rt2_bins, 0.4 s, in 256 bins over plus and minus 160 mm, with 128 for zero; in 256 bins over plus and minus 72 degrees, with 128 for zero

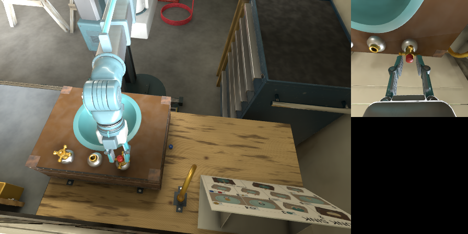R 189 -794 235, 3 -32 -95, 99 13 -1, 33. Camera 362 -970 823, -3 49 -87, 99 11 3

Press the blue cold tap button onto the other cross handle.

0 136 135 136 131 128 116 168
